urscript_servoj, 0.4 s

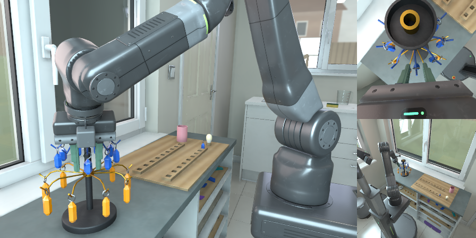R joints -48 41 81 -22 63 108, 511 306 175, 22 -26 -94, -75 -66 0, 32. Torso joints 489. Base. Camera 153 710 381, 34 -92 -19, -93 -36 3
servoj([-0.8464, 0.7150, 1.4123, -0.3901, 1.0949, 1.8921])
rq_move(180)
set_torso([0.489])
set_base([0.000, 0.000, 0.0000])

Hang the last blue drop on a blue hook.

servoj([-0.8444, 0.7109, 1.4193, -0.3911, 1.0915, 1.8916])
set_base([0.000, 0.000, -0.0001])
